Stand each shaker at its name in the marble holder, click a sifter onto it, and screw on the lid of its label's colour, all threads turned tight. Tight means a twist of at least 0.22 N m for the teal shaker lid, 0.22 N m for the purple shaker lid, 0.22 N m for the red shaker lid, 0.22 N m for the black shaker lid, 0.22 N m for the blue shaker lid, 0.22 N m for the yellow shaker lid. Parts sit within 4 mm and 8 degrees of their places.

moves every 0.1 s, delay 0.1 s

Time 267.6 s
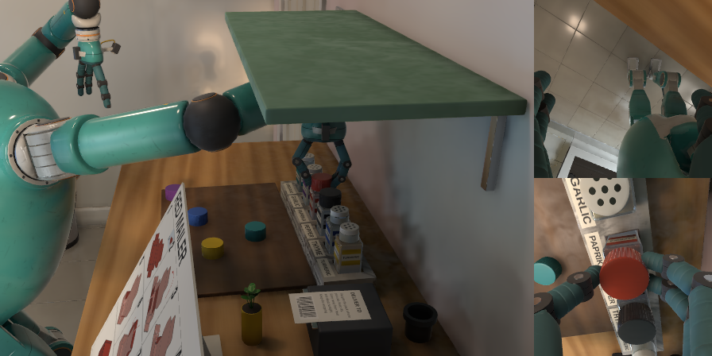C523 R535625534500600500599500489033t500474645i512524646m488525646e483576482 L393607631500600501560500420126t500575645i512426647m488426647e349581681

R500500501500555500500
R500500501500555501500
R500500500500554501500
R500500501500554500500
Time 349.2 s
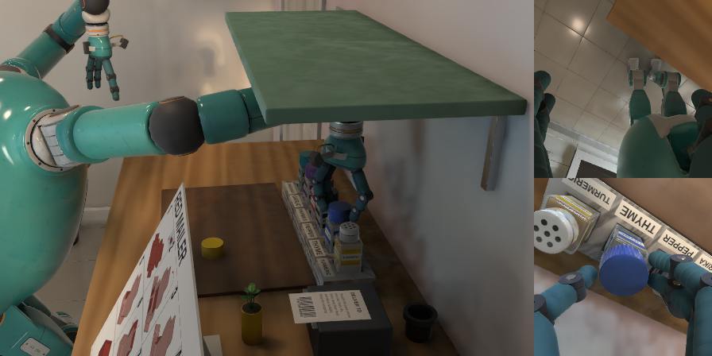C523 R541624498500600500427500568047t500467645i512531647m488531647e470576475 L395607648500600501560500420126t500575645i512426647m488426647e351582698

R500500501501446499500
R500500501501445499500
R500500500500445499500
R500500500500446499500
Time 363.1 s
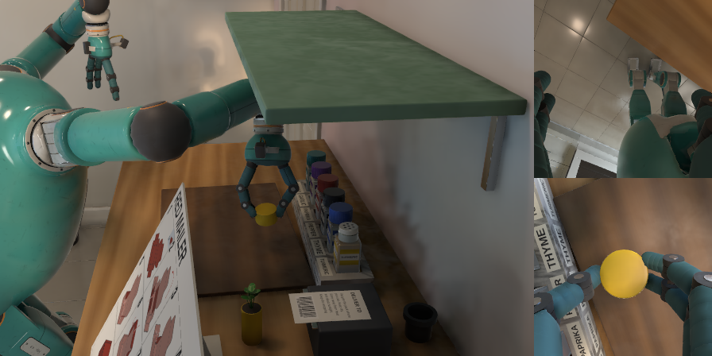C523 R507629509501594465400504508033t500474645i512524646m488525647e464576469 L395607648500600501560500420126t500575645i512426647m488426647e351582698

R520485482495462500500e488505488
R521486479494463499500
R523487476494464497500
R525488473494464496500
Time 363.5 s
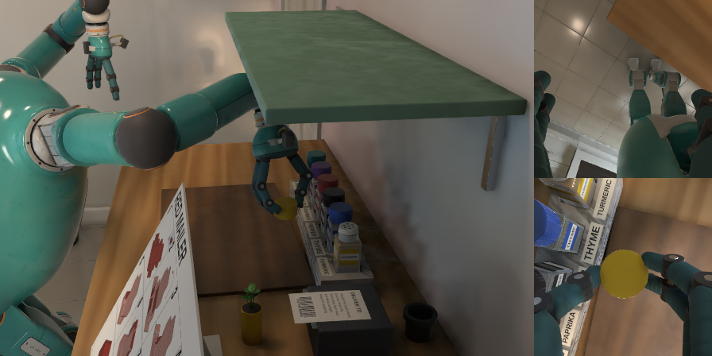C523 R516622501521591465412503453033t500474645i512524646m488525647e459577464 L395607648500600501560500420126t500575645i512426647m488426647e350581698

R526488472494464496500
R523490474495468495500e475508484
R519493480496475495500e481509488
R512496487497485497500
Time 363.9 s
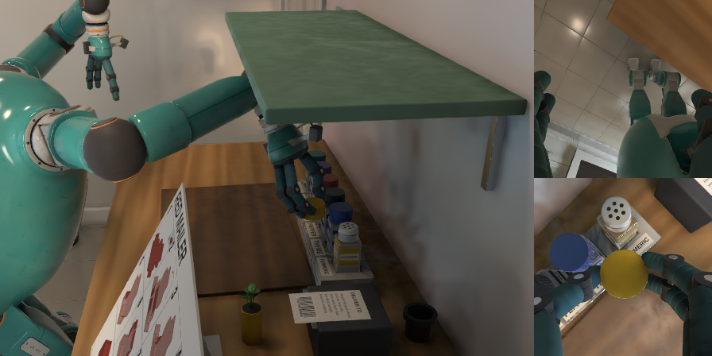C523 R528617490543586473446501416033t500474645i512524646m488525647e448579456 L395607648500600501560500420126t500575645i512426647m488426647e350582698

R505498494499493499500
hold
R500500501500500499500
hold
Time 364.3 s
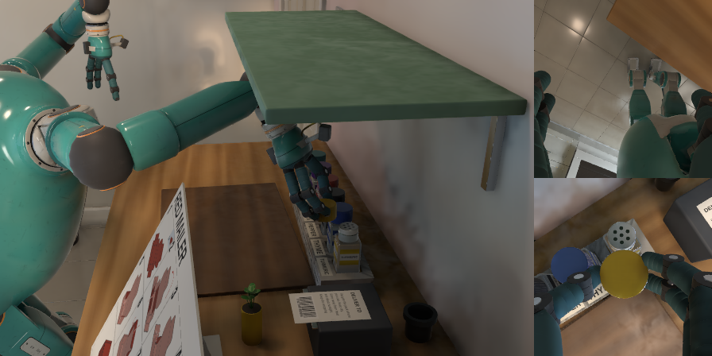C523 R531616486549584478459500409033t500474645i512524646m488525647e445581454 L395607648500600501560500420126t500575645i512426647m488426647e350582698

hold
R511501495500500501500
R522501490
R525502489
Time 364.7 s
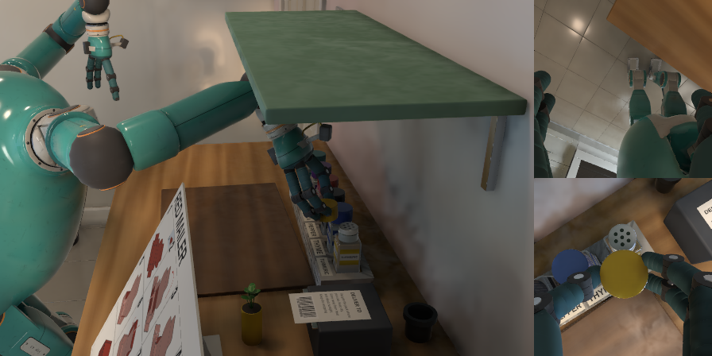C523 R531616486549584478459500409033t500474645i512524646m488525647e445581455 L395607648500600501560500420126t500575645i512426647m488426647e350582698

R522501490501501500500
R513503494501501502500
R505505498502500504500
R501506500
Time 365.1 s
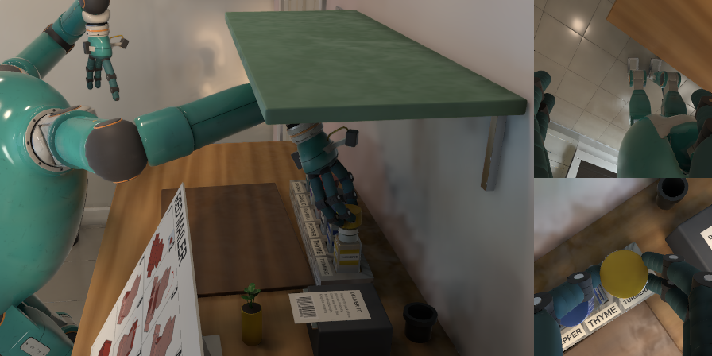C523 R542617481547585478458500409033t500474645i512524646m488525647e450579458 L395607648500600501560500420126t500575645i512426647m488426647e350582698

R500506500500500501500
R499505500
R500502500
hold
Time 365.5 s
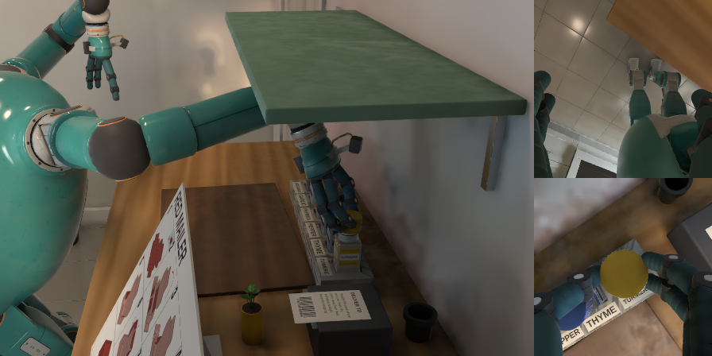C523 R542619481545587479458500409033t500474645i512524646m488525647e451579458 L395607648500600501560500420126t500575645i512426647m488426647e350582698

hold
R500503500
R500507500
R500509500
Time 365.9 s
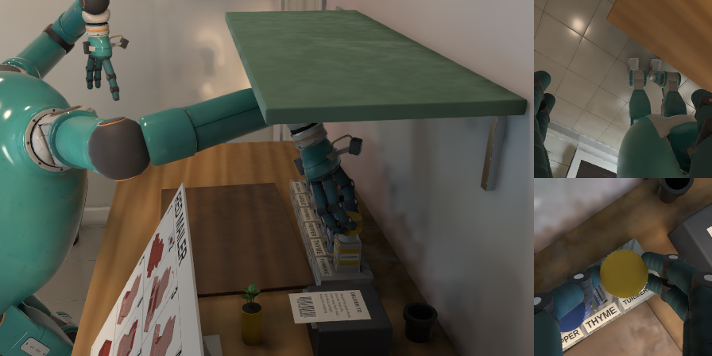C523 R542621481545587479458500409033t500474645i512524646m488525647e451579458 L395607648500600501560500420126t500575645i512426647m488426647e350582698

R500508500
R500505500501500500500i500473489
hold
hold
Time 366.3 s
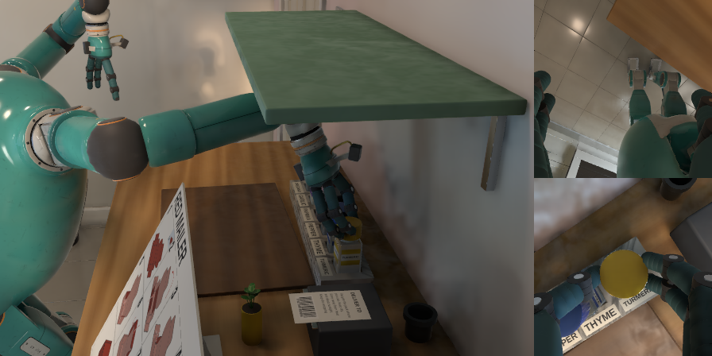C523 R542623481545587480458500409033t500474645i512524646m488525646e450579458 L395607648500600501560500420126t500575645i512426647m488426647e350582698

R500502500500500501500
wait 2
R500501501t500525490i500480493m500479493
R500499501t500509497i500493498m500492498
R500499501t500499500i500501500m500501500
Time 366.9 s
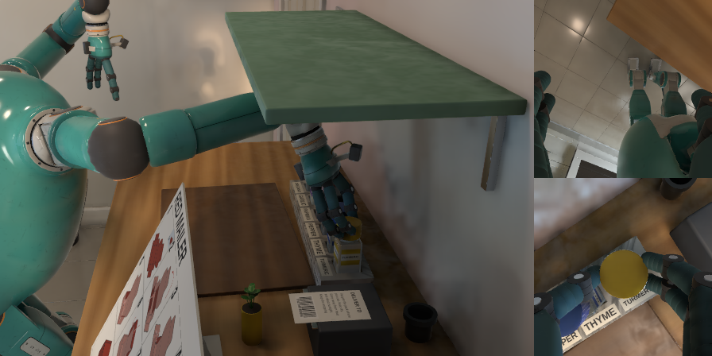C523 R542623481544587479459500409034t500474645i512524646m488525646e451579458 L395607648500600501560500420126t500575645i512426647m488426647e350582698

R500499501501500501500t500498500i500502500m500502500
R501501501503500506500t500497500i500503500m500503500
R502503500506500512500t500497500i500504500m500504500
R502503499507500515500t500495500i500506500m500505500
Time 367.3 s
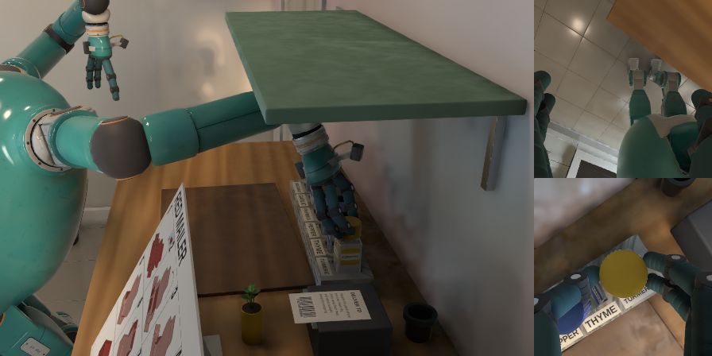C523 R542623482541589481458500409039t500471645i512527646m488528647e452578459 L395607648500600501560500420126t500575645i512426647m488426647e350582698

R502503499507500516500t500497500
R502502499507499516500i500503500m500502500
R503502499507499515500
R503501499507500515500
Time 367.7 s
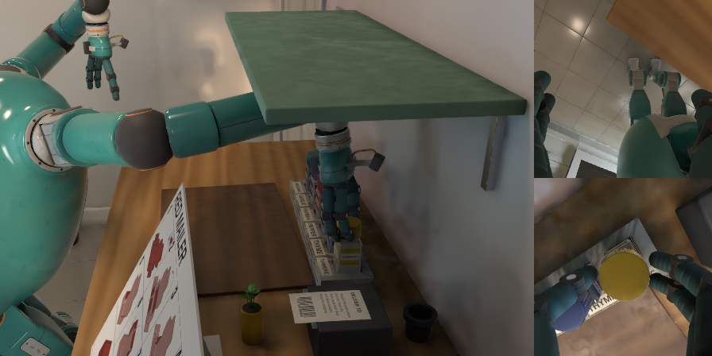C523 R542624481519598491459500409048t500467645i512532646m488532647e461577465 L395607648500600501560500420126t500575645i512426647m488426647e350582698

R502500500506497514500
R501500500503483509500
R500500500501468503500
R499500500500456499500
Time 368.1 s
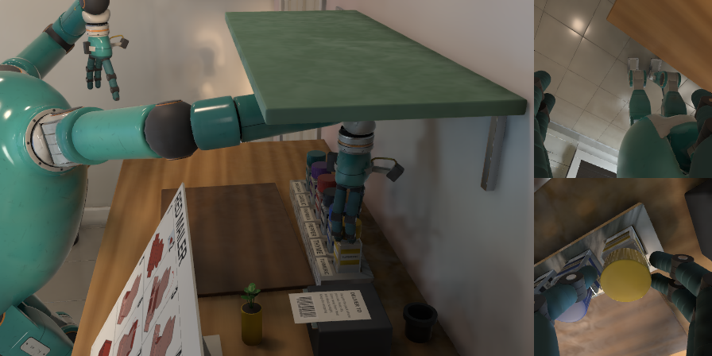C523 R542625482500600500469500405048t500467645i512532646m488532647e469576474 L395607648500600501560500420126t500575645i512426647m488426647e350582698

R499500499500449498500
R500500499500446499500
R500500500500445500500
R500500500500446500500
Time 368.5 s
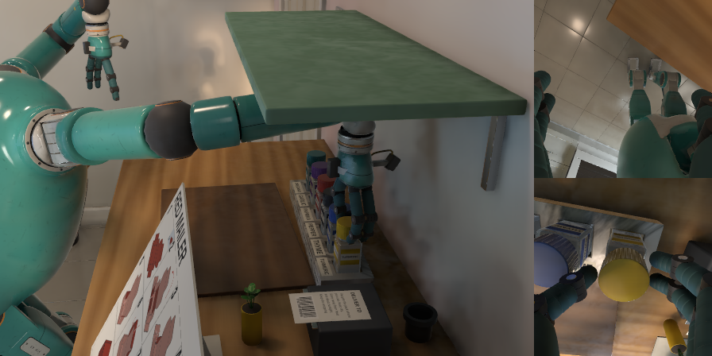C523 R542625481500600500540500408048t500467645i512532646m488532647e469577473 L395607648500600501560500420126t500575645i512426647m488426647e350582698

R500500500501447499500
R499500499501455499500
R499500499500467499500
R500500500500482500500
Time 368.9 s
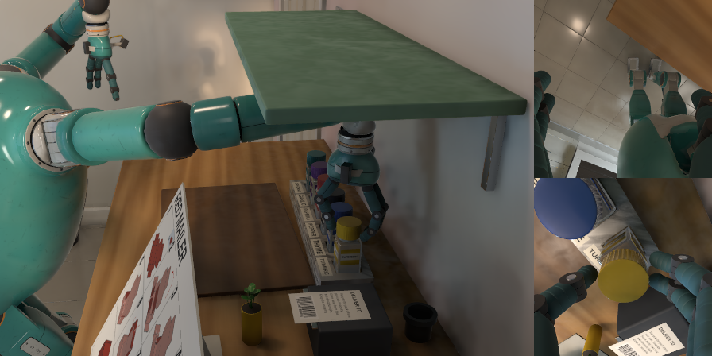C523 R542625481500600500589500454048t500467645i512532646m488532647e469577473 L395607648500600501560500420126t500575645i512426647m488426647e350582698

hold
hold
hold
Rt500504500i500495500m500495500
R500501500
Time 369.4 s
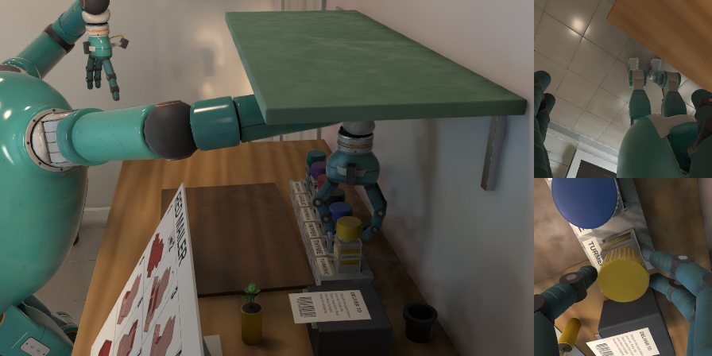C523 R542625481500600500597500476048t500467645i512532646m488532647e469577473 L395607648500600501560500420126t500575645i512426647m488426647e350582698

Rt500504500m500495500
Rt500504500i500495500m500495500
R499499500t500504500i500495500m500495500
R499499500500503500500t500499500m500498500
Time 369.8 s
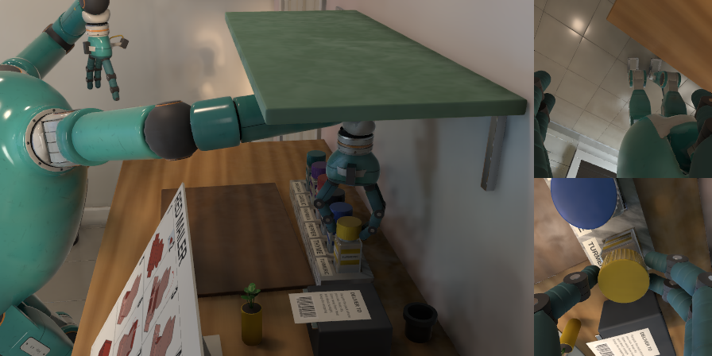C523 R542625481500600500597500476039t500471645i512527646m488527647e469577473 L395607648500600501560500420126t500575645i512426647m488426647e350582698

R500499500500516500500t500505499i500496499m500495499
R500500501500532500500t500519494i500487496m500486496
R500500501500545500500t500531487i500479492m500477491
R501499501500551501500t500533485i500476491m500474490
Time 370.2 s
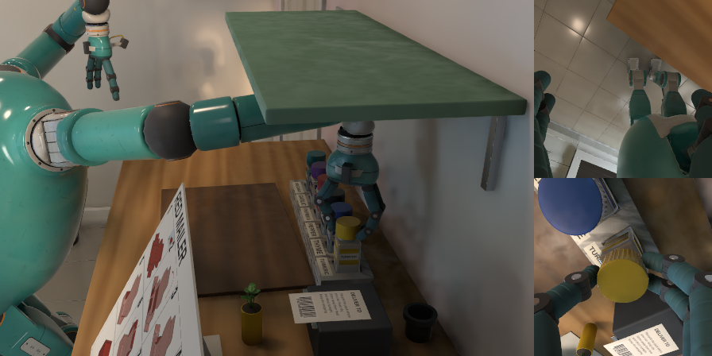C523 R542625481500600500588500452035t500473645i512525646m488525647e469577473 L395607648500600501560500420126t500575645i512426647m488426647e350582698

R501500500500553501500t500533485i500474491m500473490
R500500501499554501500
R500500501499555501500
R500500501500555501500t500532485i500474490
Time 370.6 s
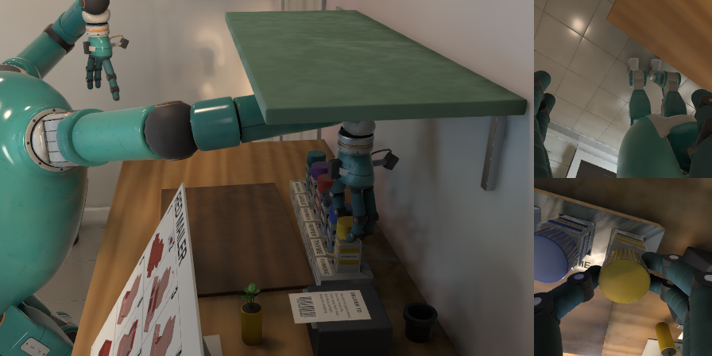C523 R542625481500600500529500404033t500475645i512524646m488525646e469577473 L395607648500600501560500420126t500575645i512426647m488426647e350582698

R501500500500555500500
R501500500500555500500
R500500500500555501500
R500499500500555501500
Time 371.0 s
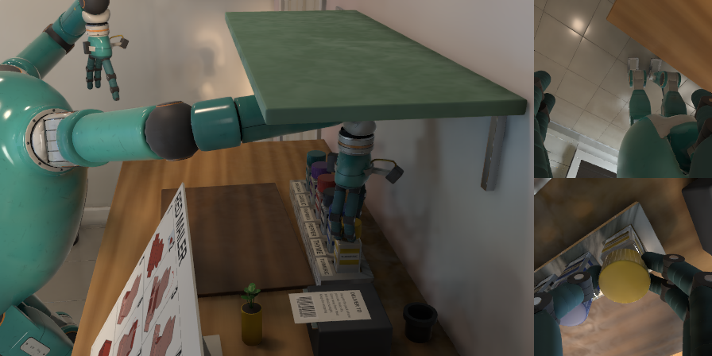C523 R542625481500600500449500414033t500475645i512524646m488525646e469577473 L395607648500600501560500420126t500575645i512426647m488426647e350582698

R500500500500554501500
R500500500500555501500
R500500499499555501500
R500500499499555501500
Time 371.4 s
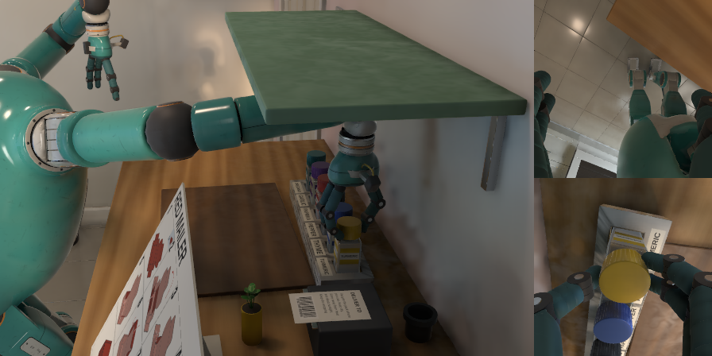C523 R542625481500600500402500478033t500475644i512524646m488525647e469577473 L395607648500600501560500420126t500575645i512426647m488426647e350582698

R500500500500554501500
R499499500500555500500
R499500500500555501500
R499500500500554501500
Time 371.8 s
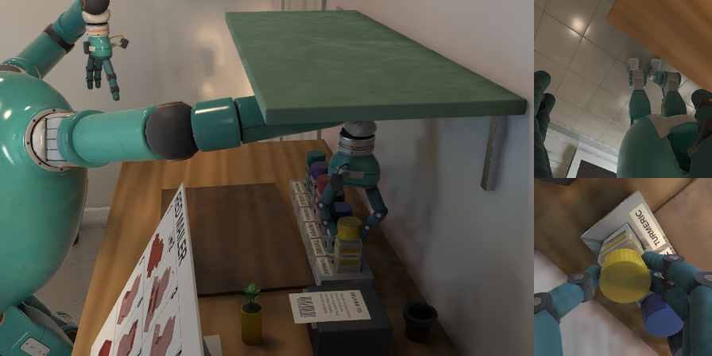C523 R542625481500600500418500557033t500475644i512524646m488525647e469577473 L395607648500600501560500420126t500575645i512426647m488426647e350582698

R500500500500554501500
R499500500500555501500
R499500501500555501500
R499499501500555501500
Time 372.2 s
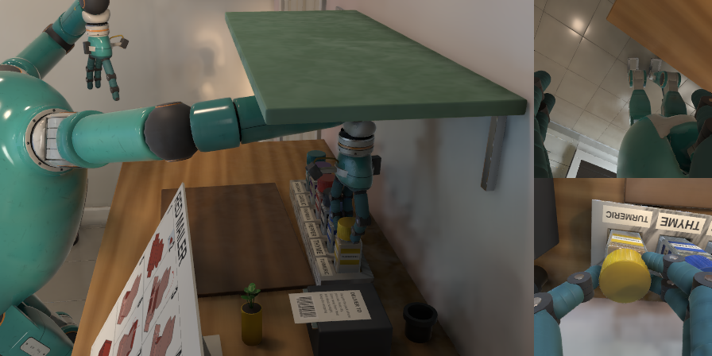C523 R542625480500600500485500599033t500475644i512524646m488525647e469577473 L395607648500600501560500420126t500575645i512426647m488426647e350582698

R500499501500554501500
R500500501500553500500
R500500501500547500500
R499500500500539500500
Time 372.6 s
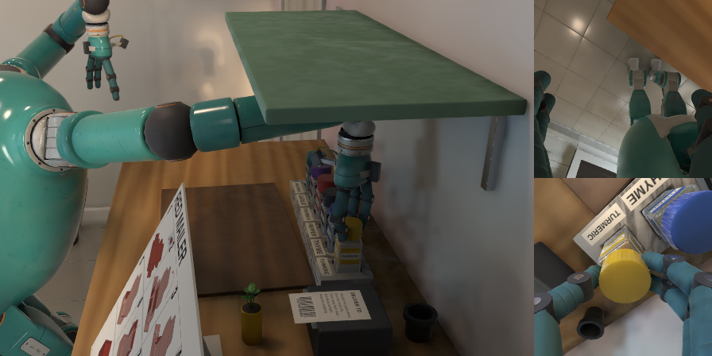C523 R542625481500600500553500585033t500475644i512524646m488525647e469577473 L395607648500600501560500420126t500575645i512426647m488426647e350582698

R500500500500523500500
hold
hold
hold
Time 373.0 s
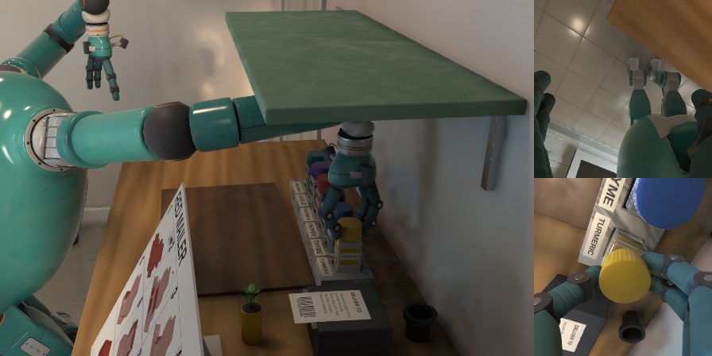C523 R542625481500600499586500551033t500475644i512524646m488525647e468577473 L395607648500600501560500420126t500575645i512426647m488426647e350582698

R500499500t500517495i500486496m500485496
R500498500t500499500i500499500m500499500
Rt500499500i500501500m500501500
R500498500500498500500t500498500i500503500m500503500
R500499500501484500500t500498500i500504500m500504500
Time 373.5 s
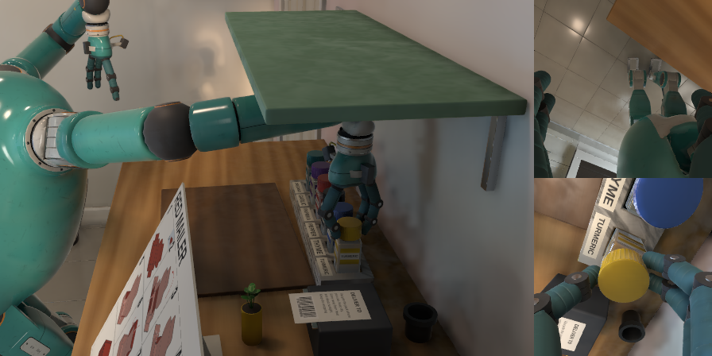C523 R542625481500600500585500552037t500472645i512526647m488527647e468577473 L395607648500600501560500420126t500575645i512426647m488426647e350582698

R500500500501467500500t500496500i500505500m500505500
R500500499500455499500t500496501
R501500500500449499500
R501500500501446499500
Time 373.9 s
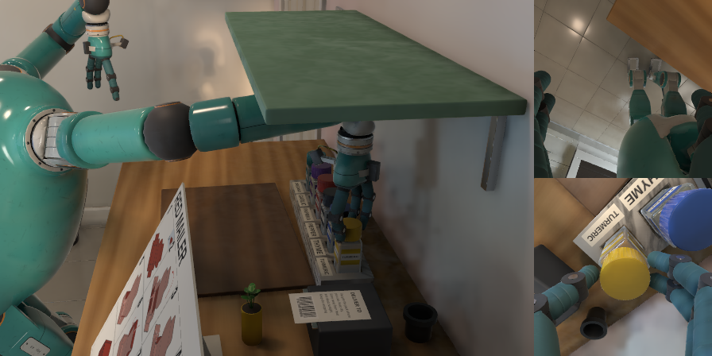C523 R542625481500600500548500588046t500468645i512531647m488531647e469577473 L395607648500600501560500420126t500575645i512426647m488426647e350582698

R501500500501446500500
R500500500500445499500i500501500
R500501501500445499500
R501500500500446499500
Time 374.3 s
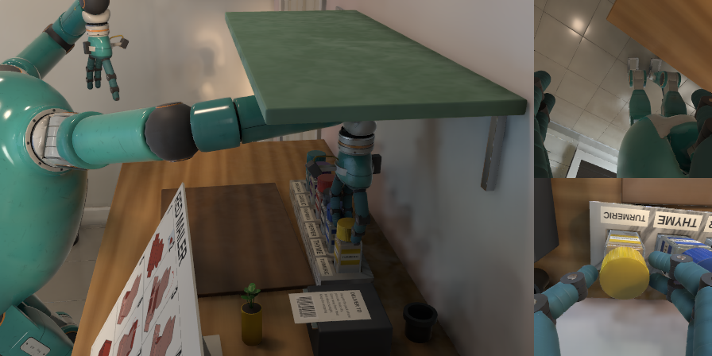C523 R542625481500600500468500595047t500467646i512531647m488532647e469577473 L395607648500600501560500420126t500575645i512426647m488426647e350582698

R501500500500446499500
R500500501501446499500
R500500501501445500500
R500500500500445499500
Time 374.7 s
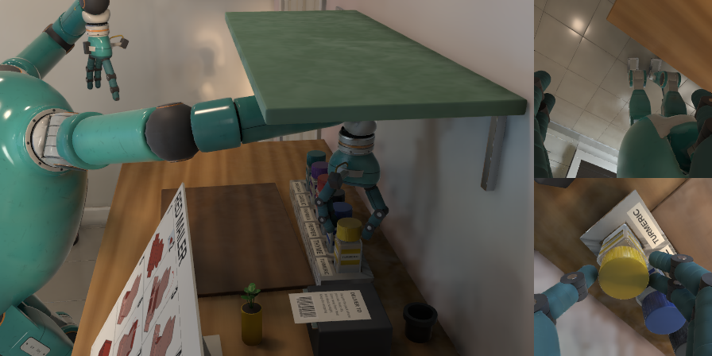C523 R542625481500600501409500542047t500467646i512532647m488532647e469577473 L395607648500600501560500420126t500575645i512426647m488426647e350582698

R501500500500446499500
R500499500501446499500
R500500501501445499500
R500500501500445499500
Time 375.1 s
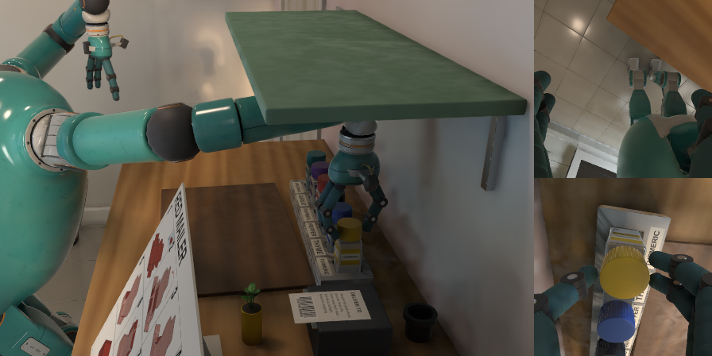C523 R542624481500600500407500462047t500467646i512532647m488532647e470578474 L395607648500600501560500420126t500575645i512426647m488426647e350582698

R500500501500446499500
R499500500500445499500
R499500499501445499500
R499500500501446500500
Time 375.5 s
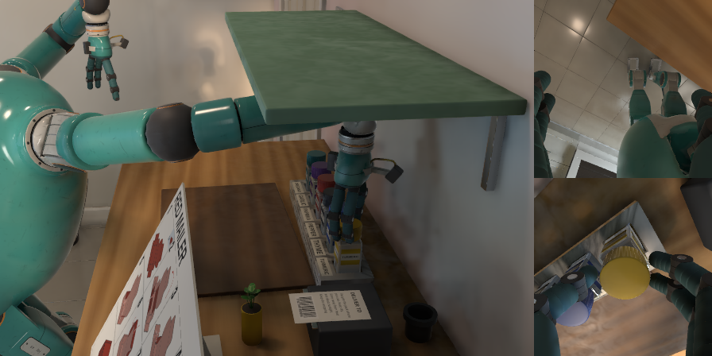C523 R542624481500600499465500406047t500467646i512532647m488532647e469578473 L395607648500600501560500420126t500575645i512426647m488426647e350582698

R500500501500445499500
R500501500500445499500
R499500499501446499500
R499500500501446500500
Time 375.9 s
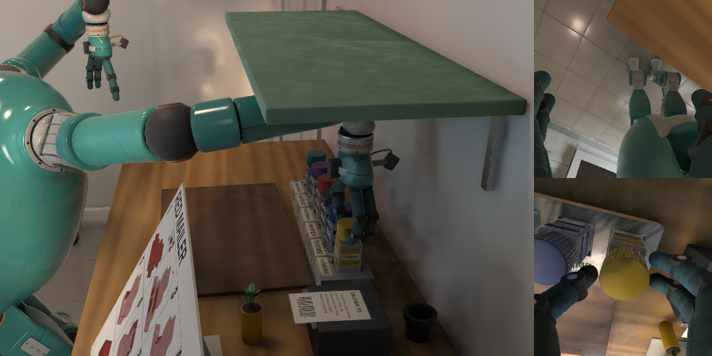C523 R542625481500600499544499410047t500467646i512532647m488532647e469577473 L395607648500600501560500420126t500575645i512426647m488426647e350582698

R499500500500447499500
R500500500500453499500
R500500499500463500500
R500500500500479500500
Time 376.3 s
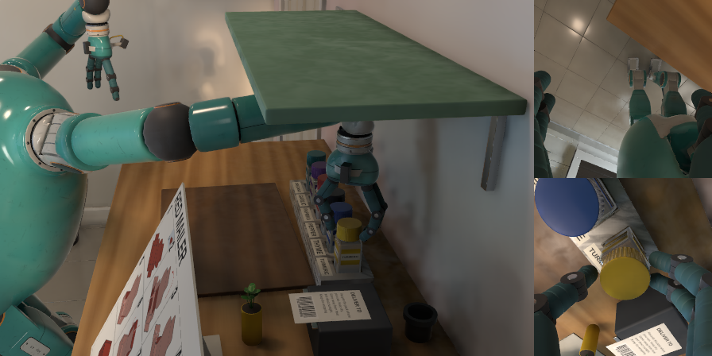C523 R542624481501600499593499463047t500467646i512532647m488532647e468577473 L395607648500600501560500420126t500575645i512426647m488426647e350582698

R500500500
hold
hold
hold
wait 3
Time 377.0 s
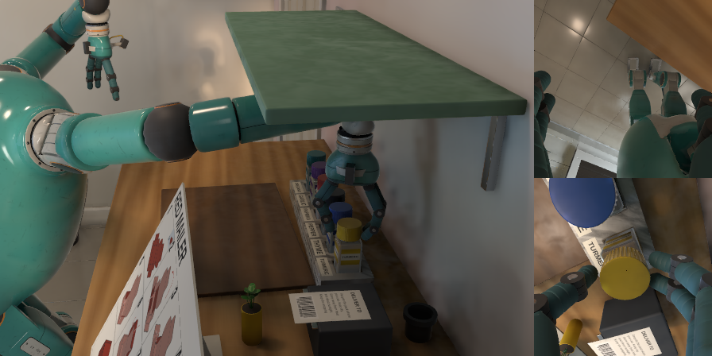C523 R542625481501600499597499474047t500467646i512532647m488532647e468577473 L395607648500600501560500420126t500575645i512426647m488426647e350582698

R499501500t500506500i500495500m500494500
R499502500
Rt500506500i500495500m500494500
Rt500506500i500495500m500494500
Rt500501500i500495500m500499500
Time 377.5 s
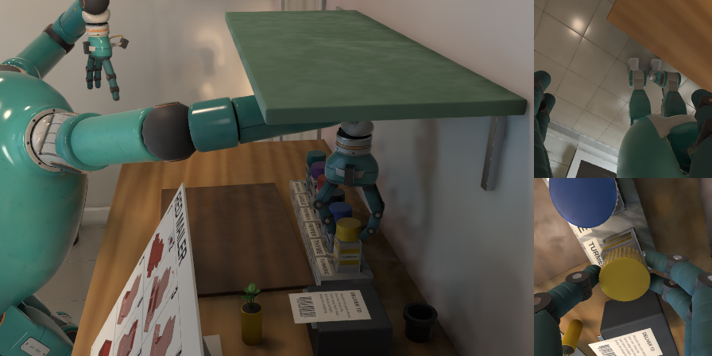C523 R542625481501600499597499474038t500473646i512527647m488527647e468577472 L395607648500600501560500420126t500575645i512426647m488426647e350582698

R500500500500502500500t500508498i500495499m500494498
R500500500501516501500t500521492i500486495m500484494
R501500500501533501500t500532485i500477491m500475491
R501500500500545501500t500534483i500475490m500473490
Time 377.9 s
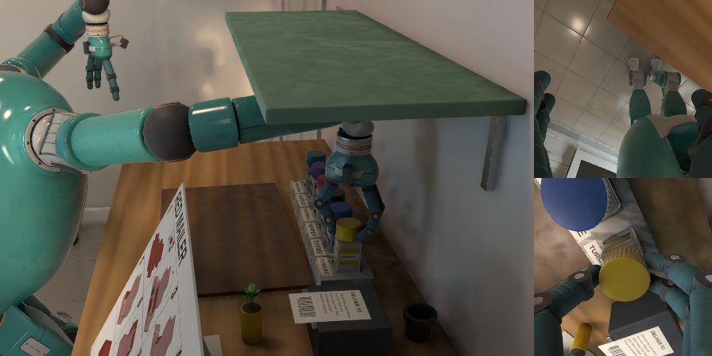C523 R542625481500600500594500465035t500474646i512526647m488526647e468577473 L395607648500600501560500420126t500575645i512426647m488426647e350582698

R500500501499551501500i500474491m500473490
R500500501499554501500
R500500501500555501500
R500500500500555501500
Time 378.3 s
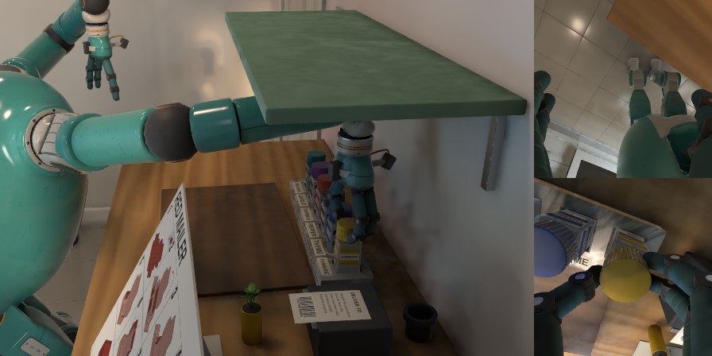C523 R542625481500600500546500411033t500476645i512525646m488525646e469578473 L395607648500600501560500420126t500575645i512426647m488426647e350582698

R500500500500555501500
R501500501500554501500
R501500500499555501500
R500500500499555501500
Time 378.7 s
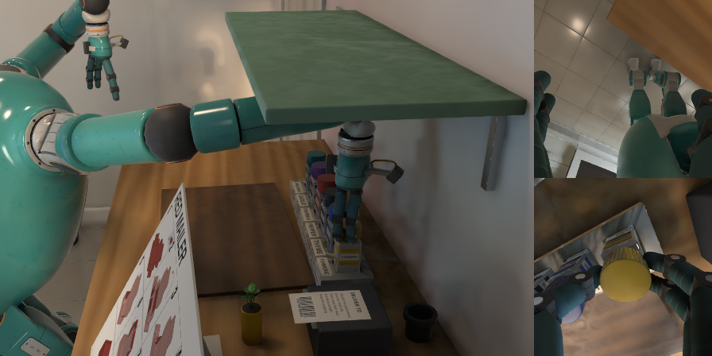C523 R542625481500600500457500410033t500476645i512525646m488525646e469578473 L395607648500600501560500420126t500575645i512426647m488426647e350582698

R500500500500554500500
R500499500500555500500
R500499499500555501500
R500500499500554501500
